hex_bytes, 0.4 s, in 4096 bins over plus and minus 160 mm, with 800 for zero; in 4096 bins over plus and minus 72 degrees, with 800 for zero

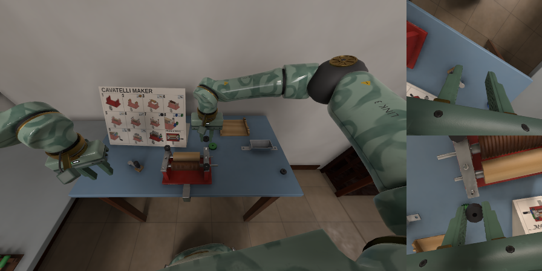R 13 428 369, -1 100 0, -100 -1 -2, 24. L -319 395 196, 1 100 1, -95 1 -33, 36. Base. Camera 592, 0 74 67, 100 0 0

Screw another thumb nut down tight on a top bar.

8078038267F48027F2FFF800800800800800800AC2800800800
